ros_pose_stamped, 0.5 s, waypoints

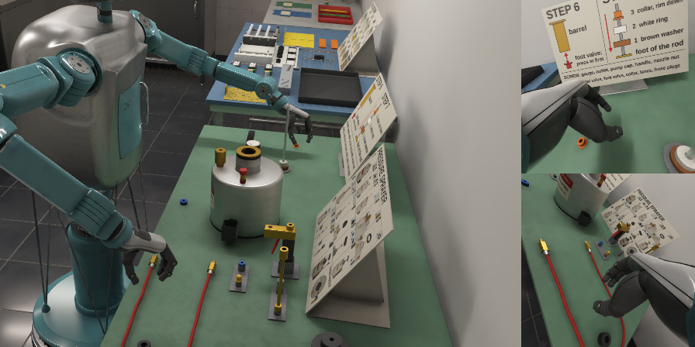R 329 -499 114, 0 0 -100, 87 50 0, 40, tips 15 19 124, 23 74 125, 6 74 125. L 633 371 66, 20 -44 -87, -94 -34 -5, 22, tips 15 -21 124, 15 -73 125, 7 -44 74. Base. Camera 606 -1375 868, -5 88 -48, 99 10 6
right_pose: {position: {x: 0.3291, y: -0.4986, z: 0.1141}, orientation: {x: -0.499, y: -0.866, z: -0.001, w: 0.001}}
right_gripper: {position: 0.0398}
right_thumb: {thumb_x: 0.0151, thumb_y: 0.0195, thumb_z: 0.1240}
right_index: {index_x: 0.0235, index_y: 0.0745, index_z: 0.1251}
right_middle: {middle_x: 0.0063, middle_y: 0.0740, middle_z: 0.1248}
left_pose: {position: {x: 0.6330, y: 0.3707, z: 0.0662}, orientation: {x: 0.788, y: -0.561, z: 0.219, w: 0.126}}
left_gripper: {position: 0.0221}
left_thumb: {thumb_x: 0.0153, thumb_y: -0.0212, thumb_z: 0.1243}
left_index: {index_x: 0.0150, index_y: -0.0727, index_z: 0.1250}
left_middle: {middle_x: 0.0066, middle_y: -0.0439, middle_z: 0.0736}
base: {forward: 0.0000, left: 0.0000, turn_left: 0.000}

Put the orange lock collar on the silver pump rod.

right_pose: {position: {x: 0.3289, y: -0.4985, z: 0.1142}, orientation: {x: -0.499, y: -0.866, z: -0.001, w: 0.002}}
right_thumb: {thumb_x: 0.0152, thumb_y: 0.0191, thumb_z: 0.1240}
right_index: {index_x: 0.0234, index_y: 0.0746, index_z: 0.1251}
right_middle: {middle_x: 0.0064, middle_y: 0.0745, middle_z: 0.1248}
left_pose: {position: {x: 0.6057, y: 0.4763, z: 0.0607}, orientation: {x: 0.789, y: -0.558, z: 0.225, w: 0.128}}
left_gripper: {position: 0.0204}
left_thumb: {thumb_x: 0.0153, thumb_y: -0.0218, thumb_z: 0.1241}
left_index: {index_x: 0.0153, index_y: -0.0710, index_z: 0.1257}
left_middle: {middle_x: 0.0066, middle_y: -0.0438, middle_z: 0.0744}
base: {forward: -0.0002, left: -0.0001, turn_left: 0.000}
